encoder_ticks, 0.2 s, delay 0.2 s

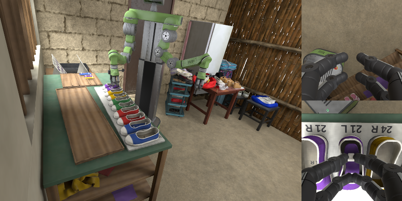R joints -10 -16 59 68 122 149 78, 452 -116 859, -6 5 -100, 62 79 0, 5, tips 19 -11 146, 18 10 145, -18 5 145, -18 -5 145. L joints 72 -22 78 62 111 159 -126, 200 564 930, 0 0 -100, 96 27 0, 12, tips 18 15 147, 18 -14 147, -18 -14 147, -18 14 147. Torso joints 712. Base. Camera 1630 598 1420, -86 -27 -44, -36 92 13
1932,1863,2719,2819,3439,3747,2938,5,19,-11,146,18,10,145,-18,5,145,-18,-5,145,2866,1796,2931,2748,3306,3853,617,12,18,15,147,18,-14,147,-18,-14,147,-18,14,147,712,0,0,2048

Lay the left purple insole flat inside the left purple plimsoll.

1915,1854,2678,2865,3458,3691,2989,6,19,-13,146,18,11,145,-18,6,146,-18,-6,146,2866,1794,2937,2744,3303,3856,614,13,18,15,147,18,-14,147,-18,-15,147,-18,15,147,710,0,0,2048
